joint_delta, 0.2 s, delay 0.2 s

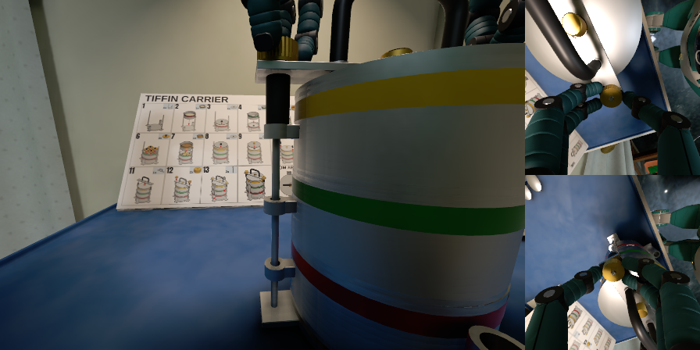R joints 137 66 -82 115 -59 90 85, 393 -104 219, 1 1 -100, -99 12 -1, 23, tips 0 -21 146, 12 19 146, -12 19 146. L joints 125 54 -60 122 -62 99 -86, 328 56 219, 1 1 -100, -99 12 -1, 23, tips 0 21 145, 12 -20 146, -12 -20 147. Torso joints 416. Base. Head 16 11. Camera 190 26 152, 94 28 -18, 28 -96 0

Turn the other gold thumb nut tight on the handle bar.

R447487571496482540042501t500503500i500499501m500499501 L566527418503522440950499t500498500i500501500m500503500 B500500500
